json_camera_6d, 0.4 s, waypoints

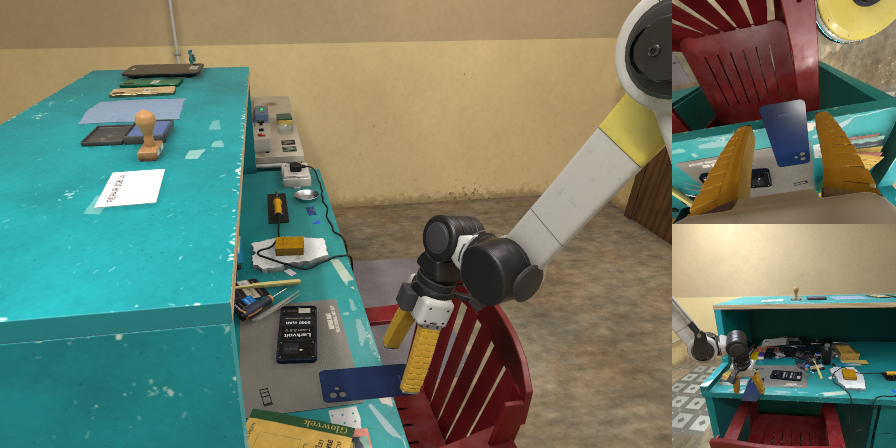R 110 249 851, -27 88 40, 17 45 -88, 89. Camera 638, 0 -89 -46
{"arm": {"position": [0.110, 0.249, 0.851], "rotation": [0.947, 0.175, 0.268, 0.165, 0.451, -0.877], "gripper": 0.089}}

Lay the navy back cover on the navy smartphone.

{"arm": {"position": [0.111, 0.277, 0.863], "rotation": [0.947, 0.173, 0.269, 0.167, 0.451, -0.877], "gripper": 0.088}}
